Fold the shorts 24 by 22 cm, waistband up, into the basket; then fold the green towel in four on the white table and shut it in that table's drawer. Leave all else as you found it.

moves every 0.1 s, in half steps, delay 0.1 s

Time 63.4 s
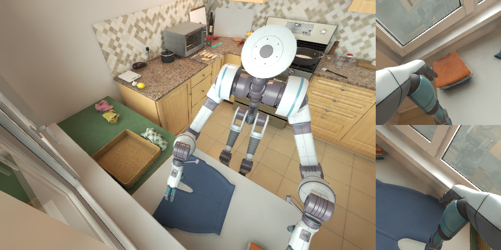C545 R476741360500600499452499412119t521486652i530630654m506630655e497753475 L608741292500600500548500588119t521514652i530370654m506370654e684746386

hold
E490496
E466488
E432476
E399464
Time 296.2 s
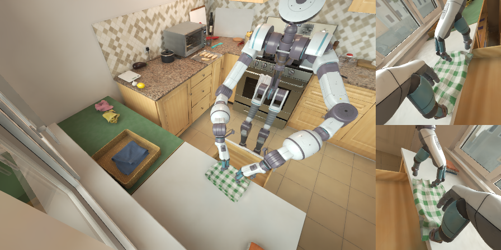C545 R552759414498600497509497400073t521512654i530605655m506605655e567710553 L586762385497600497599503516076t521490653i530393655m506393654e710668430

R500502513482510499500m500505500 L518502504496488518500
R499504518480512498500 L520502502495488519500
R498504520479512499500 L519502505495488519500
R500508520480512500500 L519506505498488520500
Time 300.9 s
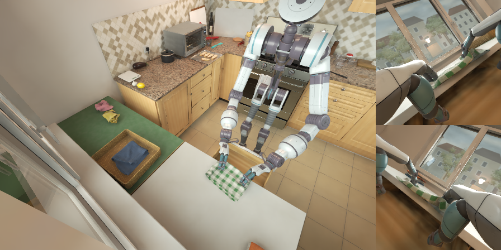C545 R554778419481576438477435427092t521503654i529615655m506615654e602738580 L592780390445576465564565541092t521498653i530386654m506385654e730725477

R507502509m500497500 L510502513m501503501
R507502509i500497500 L510502513i500502501m501504501
R507504509 L510502513m500504501
R507504509 L510502513
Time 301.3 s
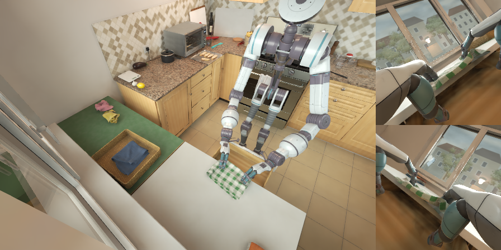C545 R556778421480576438477435427091t521503654i529614654m506614654e604739582 L594780392445576465564565541092t521498653i530386655m506385655e733726480

R507504509 L511504511i500502500m500504500
R507502509 L513504513
R507502509i501497500 L510504513
Rm499497500 L506504508
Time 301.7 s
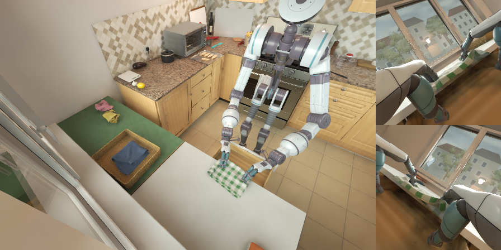C545 R557778424480576438477435427091t521503654i529614654m506614654e605739585 L596780395445576465564565541091t521498653i530387655m506386655e736727482

R501504502
Ri500498501 Lm500504499
Rm500498500 Li500501499
hold
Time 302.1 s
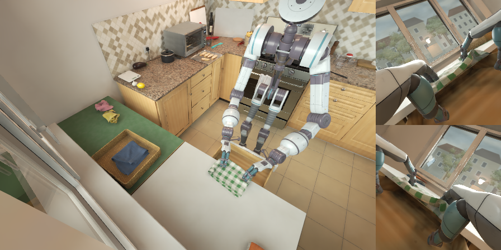C545 R558778424480576438477435427090t521503654i530613654m505613654e606740585 L597780396445576465564565541091t521498653i530387655m506386655e737727483

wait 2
Li500500501m499503500
R500502500m500497500 L502502499t500496500i500505500m500502500
R500494500t500504500i500495500m500494500 L500494500t500493500i500508500m500501500
R500488500t500507500i500492500m500491500 L500486500t500490500i500511500
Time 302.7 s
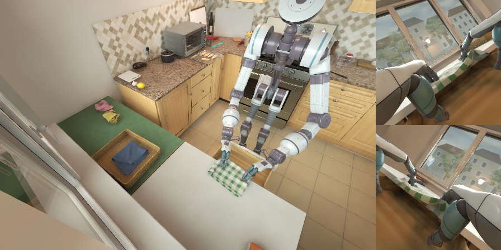C545 R558778424480576438477435427090t521503654i530613655m505613654e606740586 L597780396445576465564565541090t521497653i530388654m506387654e737727483

R500486500t500510500i500489500m500489500 L500484500t500489500i500507500
R499488498t500510500i500489500m500490500 L500486500t500495500i500506500
R498492497t500509500i500496500m500495500 L496492498t500495500i500505500
R498496494t500502500i500496500m500497500 L492498493t500497500
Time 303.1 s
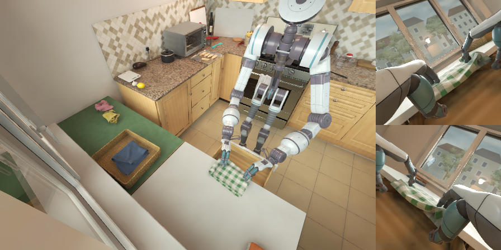C545 R558775424481577439477436427069t522512654i530602655m506601654e606740586 L597777397445576466564564541073t521486653i530398654m506388654e738727483

R495500491t500502500 L487500490t500496500
R493502485t500499500i500499500 L485500487t500494500i500504500m500504500
R492500483t500508499i500494499m500497499 L483498485t500500501i500501500m500502500
R493500485t501515498i500490499m500494499 L485500484t500500501m500505500
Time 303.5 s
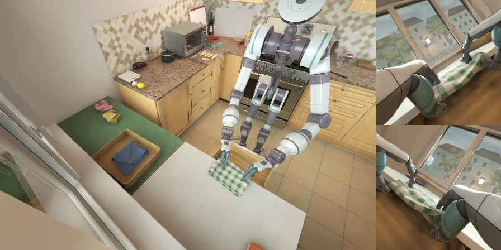C545 R557774423481577439477436427063t522516654i530598655m506599654e605739584 L595776395445576466564564541068t521483653i530402654m506388654e735726481

R495500487t501516498i500489499m500493499 L486500488t500501500m500507500
R496500488t500509499m500494500 L489496489i500499500m500510500
R497496492t499502500m500495500 L492496493t500497499i500503500m500501500
R498492494t499498500 L495490497t501488499i500509500m500501500
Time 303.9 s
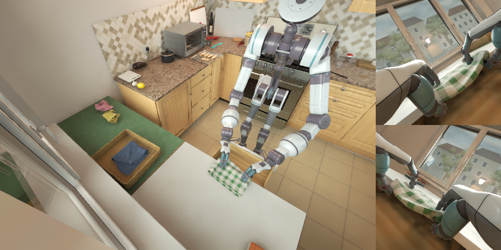C545 R556774419481577439477436427041t523530652i530589654m506593653e604738580 L592776392445576466564565541063t521482653i530403654m506395654e732725478

R498484494t500498501m500497501 L494484499t501482498i500513499m500502500
R498480497t500498501 L496480498t500503500i500496500m500506500
R499486498i500500501 L499486498t499508500
Rm500499500 L498494497t498510501
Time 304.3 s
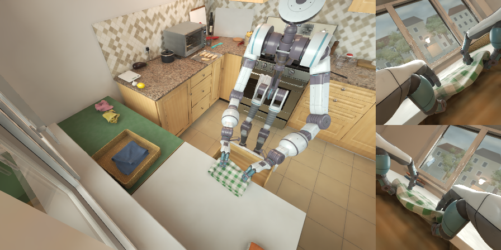C545 R555771418481577439477436427039t522528653i530587654m506588654e604738580 L591773391446577466565564541048t523474653i530412654m506399654e732725477

Rm500499500
Ri500499500m500498500 Lt500501500
hold
Ri500499500
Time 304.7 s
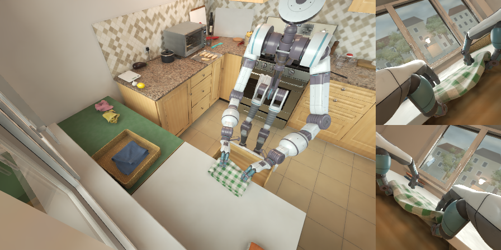C545 R555770418481577439477436427039t522528653i530587655m506587654e604738580 L590772391446577466564564541062t521484654i530402654m506402654e732725477

Lt500499500
Ri500499500
R501502502t500507499i500495499m500497499 Lt500496500i500504500m500503500
R502502506t501517496i500489497m500494498 L502500503t500495500i500505500m500504500
R502500509t502526493i500483495m500491497 L505498503t500495500m500504500
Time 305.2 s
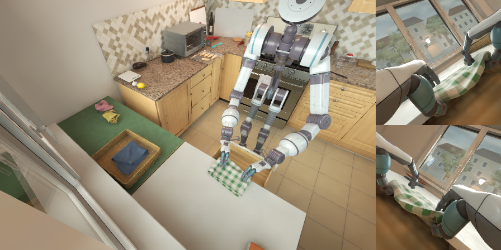C545 R555770418481577439477436427038t522528653i530585655m506586654e604738580 L590772391446576466564564541060t521482653i530402654m506402654e732725477

R502500509t502524493i500485496m500491498 L505498503t500496500i500504500m500504500
R503500508t501513496i500492498m500495499 L505498503t500496500i500504500m500504500
R501500504t500505499i500499500 Lt500496500i500504500m500504500
R501504504t499500501i500500501m500500501 L504502502t500496500i500504500m500504500
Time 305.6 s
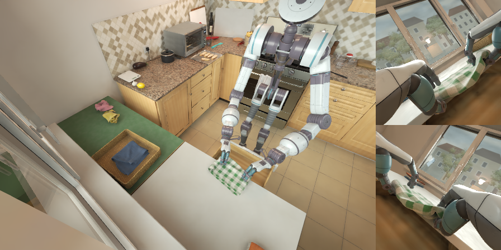C545 R556770420481577439477436427006t524547649i530571651m506575652e604739582 L591771392445576466564564541048t522477653i530409654m506408654e733725478

R502506506m500499501 L504502502t500496500i500504500m500504500
R502502506t499502500i499497500 L505500503t499496500i500504500m500504500
R502500503t500502500m500498500 Lt499496500i500504500m500504500
R502500503t500503500i500496500m500498500 L502500503t500496500i500504500m500504500
